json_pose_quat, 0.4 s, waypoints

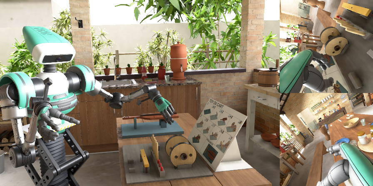R 523 -327 351, 91 23 -34, 27 -96 8, 96, tips 15 -12 123, 21 106 124, 4 106 125, -13 107 122, -28 104 102. L 560 364 179, 42 35 -84, -64 77 1, 27, tips 15 -26 124, 24 -68 126, 6 -68 125, -10 -40 66, -21 -40 59. Base. Camera 1150 -837 603, -54 82 -19, 84 54 -4
{"right": {"position": [0.523, -0.327, 0.351], "rotation": [0.047, -0.809, -0.134, -0.571], "gripper": 0.096, "thumb": [0.015, -0.012, 0.123], "index": [0.021, 0.106, 0.124], "middle": [0.004, 0.106, 0.125], "ring": [-0.013, 0.107, 0.122], "little": [-0.028, 0.104, 0.102]}, "left": {"position": [0.560, 0.364, 0.179], "rotation": [0.267, -0.327, 0.901, 0.100], "gripper": 0.027, "thumb": [0.015, -0.026, 0.124], "index": [0.024, -0.068, 0.126], "middle": [0.006, -0.068, 0.125], "ring": [-0.010, -0.040, 0.066], "little": [-0.021, -0.040, 0.059]}, "base": [0.000, 0.000, 0.000]}

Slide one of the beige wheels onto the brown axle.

{"right": {"rotation": [0.048, -0.809, -0.134, -0.571]}, "left": {"position": [0.650, 0.261, 0.167], "rotation": [0.279, -0.325, 0.898, 0.101], "gripper": 0.028}}
